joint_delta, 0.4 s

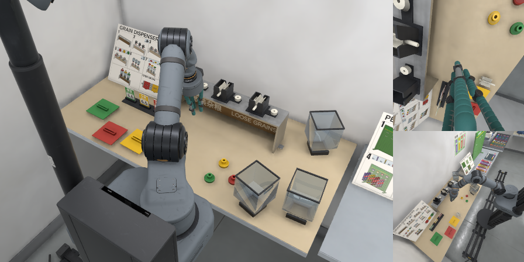R joints -38 10 53 87 -22 33 62, 634 296 181, 24 0 -97, -50 -86 -12, 24. Torso joints 861. Base. Camera -333 -347 1164, 60 40 -69, 55 -84 -1

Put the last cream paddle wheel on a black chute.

R393537505632445387696500
